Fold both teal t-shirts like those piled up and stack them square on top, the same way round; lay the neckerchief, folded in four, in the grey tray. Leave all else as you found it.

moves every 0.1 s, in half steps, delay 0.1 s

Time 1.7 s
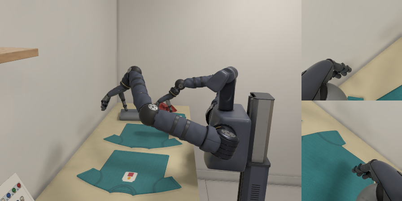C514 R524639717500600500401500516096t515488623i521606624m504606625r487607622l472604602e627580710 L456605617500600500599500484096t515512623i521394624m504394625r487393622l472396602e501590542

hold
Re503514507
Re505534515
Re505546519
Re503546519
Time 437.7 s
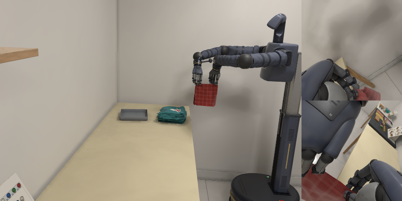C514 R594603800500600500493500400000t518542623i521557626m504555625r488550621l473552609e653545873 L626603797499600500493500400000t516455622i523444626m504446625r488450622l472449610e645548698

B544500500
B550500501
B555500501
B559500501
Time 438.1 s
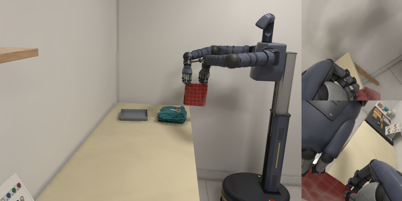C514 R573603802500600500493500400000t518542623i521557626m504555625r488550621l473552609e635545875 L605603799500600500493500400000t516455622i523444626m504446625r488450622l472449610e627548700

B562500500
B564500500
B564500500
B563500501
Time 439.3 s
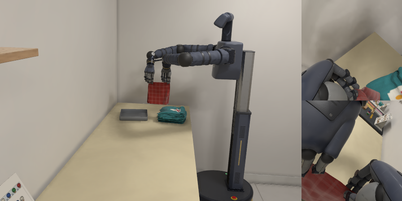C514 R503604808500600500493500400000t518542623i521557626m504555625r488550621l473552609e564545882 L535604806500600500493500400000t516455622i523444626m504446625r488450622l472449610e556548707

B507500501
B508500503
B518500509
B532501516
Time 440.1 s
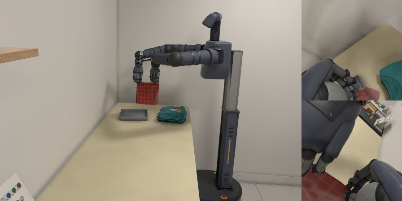C514 R478604800500600500500500400000t518542623i521557626m504555625r488550621l473552609e536545878 L511604800500600500500500400000t516455622i523444626m504446625r488450622l472449610e539548703

L508496499 B546501522
B536501518
B523501511
B510500504
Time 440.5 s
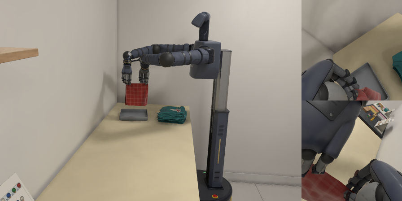C514 R460604790501600500507500400000t518542623i521557626m504555625r488550621l473552609e511545871 L492604792500600500507500400000t516455622i523444626m504446625r488450622l472449610e526548697

hold
hold
hold
hold
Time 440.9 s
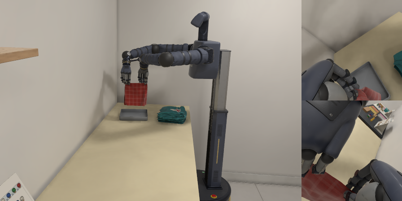C514 R460603790500600500507500400000t518542623i521557626m504555625r488550621l473552609e508545870 L493603792500600500507500400000t516455622i523444626m504446625r488450622l472449610e524548696

hold
hold
hold
hold
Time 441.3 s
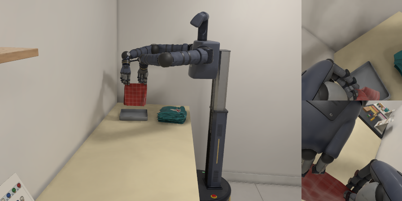C514 R459604790500600500507500400000t518542623i521557626m504555625r488550621l473552609e508545871 L491604792500600500507500400000t516455622i523444626m504446625r488450622l472449610e524548696

hold
hold
hold
hold
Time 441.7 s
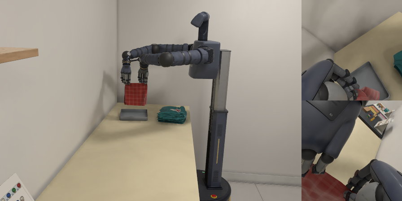C514 R460604790500600500507500400000t518542623i521557626m504555625r488550621l473552609e508545870 L492604792500600500507500400000t516455622i523444626m504446625r488450622l472449610e524548696

hold
hold
hold
hold
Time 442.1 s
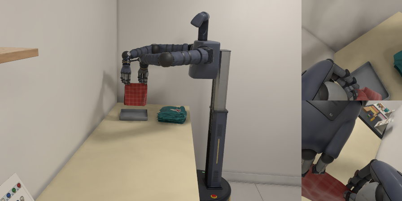C514 R460604790500600500507500400000t518542623i521557626m504555625r488550621l473552609e508545870 L492604792500600500507500400000t516455622i523444626m504446625r488450622l472449610e524548696

hold
hold
hold
hold
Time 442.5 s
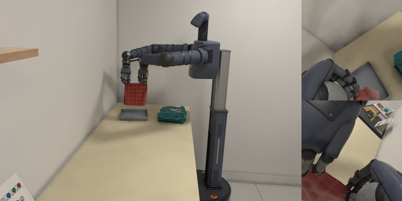C514 R460604790500600500507500400000t518542623i521557626m504555625r488550621l473552609e508545870 L492604792500600500507500400000t516455622i523444626m504446625r488450622l472449610e524548696

hold
hold
hold
hold
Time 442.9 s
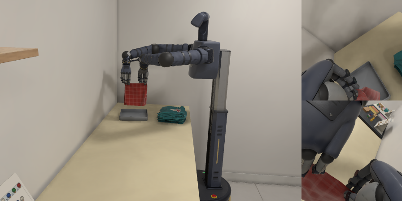C514 R460604790500600500507500400000t518542623i521557626m504555625r488550621l473552609e508545870 L492604792500600500507500400000t516455622i523444626m504446625r488450622l472449610e524548696

hold
hold
hold
hold
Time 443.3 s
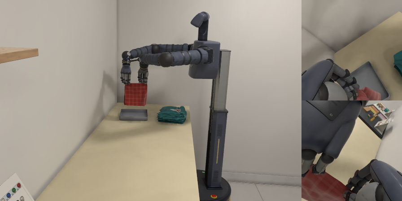C514 R460604790500600500507500400000t518542623i521557626m504555625r488550621l473552609e508545870 L492604792500600500507500400000t516455622i523444626m504446625r488450622l472449610e524548696

hold
hold
hold
hold
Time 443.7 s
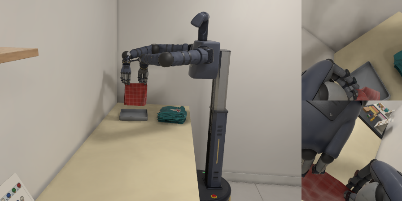C514 R460604790500600500507500400000t518542623i521557626m504555625r488550621l473552609e508545870 L492604792500600500507500400000t516455622i523444626m504446625r488450622l472449610e524548696

R500508500e500508500 L500508500e500508500
R500522500e500522500 L500522500e500522500
R500536500e500536500 L500536500e500536500
R500548500e500546500 L500548500e500546500
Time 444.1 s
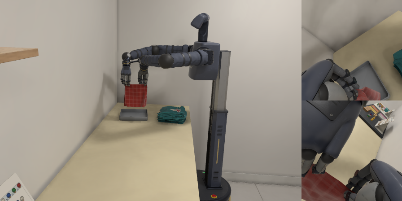C514 R460607790500600500507500400000t518542623i521557626m504555625r488550621l473552609e508548870 L492607792500600500507500400000t516455622i523444626m504446625r488450622l472449610e524550696

R500556500e500552500 L500556500e500552500
R500552500e500550500 L500552500e500550500
R500544500e500544500 L500546500e500546500
R500540500e500542500 L502542500e500544500
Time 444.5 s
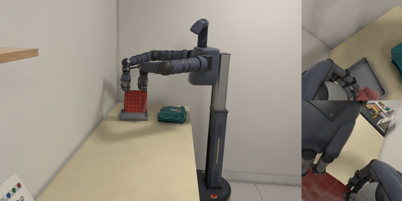C514 R460619790500600500507500400000t518542623i521557626m504555625r488550621l473552609e508558870 L492619792500600500507500400000t516455622i523444626m504446625r488450622l472449610e524561696

R500542500e500544500 L502542500e500544500
R500544500e500546500 L500542500e500544500
R500540500e500542500 L500538500e500542500
R500528500e500534502 L500528500e500534500
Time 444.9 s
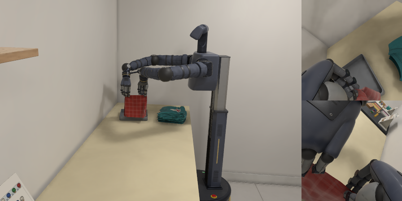C514 R460628790500600500507500400000t518542623i521557626m504555625r488550621l473552609e508568870 L492628792500600500507500400000t516455622i523444626m504446625r488450622l472449610e524571696

hold
R502500500 L502502500
hold
hold
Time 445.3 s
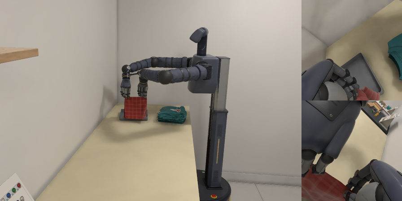C514 R460630790500600500507500400000t518542623i521557626m504555625r488550621l473552609e508572871 L492630792500600500507500400000t516455622i523444626m504446625r488450622l472449610e524575696

hold
hold
hold
hold
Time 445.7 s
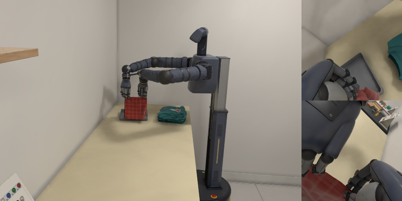C514 R460631790500600500507500400000t518542623i521557626m504555625r488550621l473552609e508572871 L492631792500600500507500400000t516455622i523444626m504446625r488450622l472449610e524575696

hold
hold
R498508502 L498506500
R498516502498502500500 L496514499498500500500
R495520503 L496518501496502499500
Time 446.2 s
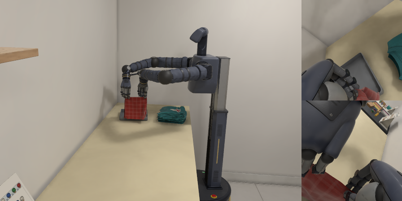C514 R460631790500600500507500400000t518542623i521557626m504555625r488550621l473552609e508573870 L492631792500600500507500400000t516455622i523444626m504446625r488450622l472449610e524575696

R495518505496502499500 L495518503
R495518505496502499500 L495518505496502499500
R497516508496502501500 L495516505
R496514511496502501500 L497514508496502501500
